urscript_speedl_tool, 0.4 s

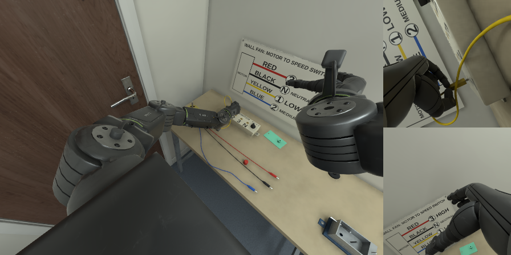R 263 186 273, -1 37 93, 99 -10 5, 81, tips 13 -10 103, 18 89 104, 3 90 105, -11 90 102, -24 88 86. L 224 584 610, 1 32 95, -100 5 -1, 0, tips 14 -31 90, 16 -46 92, 6 -37 56, -8 -34 50, -18 -33 45. Camera 657, 0 79 61, 100 0 0

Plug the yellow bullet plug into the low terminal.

speedl(in_tool([0.000, 0.000, -0.001, 0.00, 0.00, 0.00]), a=5) # right
rq_move(0) # right
set_thumb([0.000, 0.000, 0.000]) # right
set_index([0.000, 0.000, 0.000]) # right
set_middle([0.000, 0.000, 0.000]) # right
set_ring([0.000, 0.000, 0.000]) # right
set_little([0.000, 0.000, 0.000]) # right
speedl(in_tool([0.024, 0.004, 0.008, 0.00, -0.01, 0.00]), a=5) # left
rq_move(253) # left
set_thumb([0.000, -0.003, -0.002]) # left
set_index([0.001, 0.002, -0.005]) # left
set_middle([0.000, -0.003, -0.006]) # left
set_ring([0.000, -0.002, -0.003]) # left
set_little([-0.001, -0.004, -0.004]) # left
